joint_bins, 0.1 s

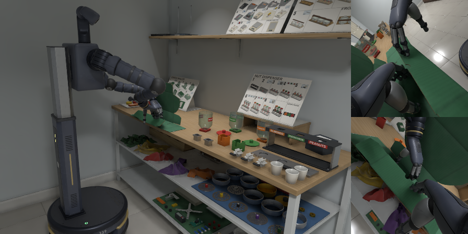R joints 62 37 -107 113 8 -60 87, 454 -68 823, 10 3 -99, 93 34 11, 96, tips 15 -13 123, 21 105 124, 4 106 126, -13 108 121, -28 105 102. L joints 46 13 -52 55 78 -70 -76, 559 37 797, 2 -1 -100, 11 99 0, 74, tips 13 -2 124, 20 -90 125, 4 -91 125, -12 -92 122, -27 -94 108. Torso joints 756. Base. Camera -496 -1687 1354, 57 78 -26, 81 -58 2

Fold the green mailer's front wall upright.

127 133 130 140 121 120 131 255 128 128 128 128 128 128 128 128 128 128 128 128 128 128 128 127 129 128 131 128 128 130 193 128 128 128 128 128 128 128 128 128 128 128 128 128 128 128 128 128 128 128
